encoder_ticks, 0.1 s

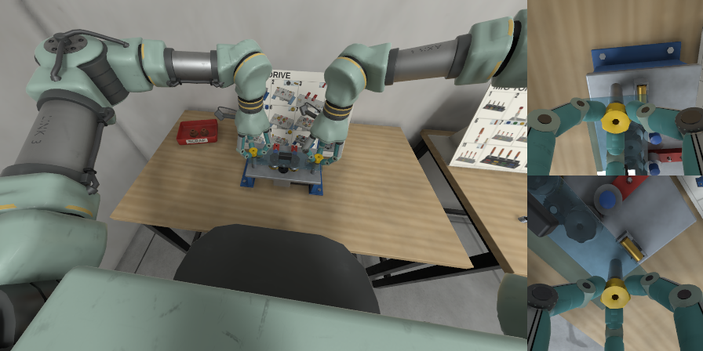R joints 116 24 -118 103 -93 82 -63, 481 -105 151, 0 1 -100, 31 -95 -1, 21, tips 0 -18 145, 17 9 145, -16 8 145. L joints 102 26 -99 102 -112 103 67, 481 94 150, -1 1 -100, 91 42 0, 21, tips 0 20 144, 16 -9 144, -15 -8 144. Torso joints 315. Base. Camera 99 10 542, 60 8 -80, 14 -99 0
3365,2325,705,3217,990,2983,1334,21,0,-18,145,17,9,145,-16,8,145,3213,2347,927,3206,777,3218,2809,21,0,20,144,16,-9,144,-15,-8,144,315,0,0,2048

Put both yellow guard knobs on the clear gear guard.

3362,2324,707,3216,985,2983,1780,6,1,4,133,-9,-9,127,6,-6,131,3242,2343,885,3207,814,3175,2380,6,0,2,135,-7,5,128,7,3,130,315,0,0,2048
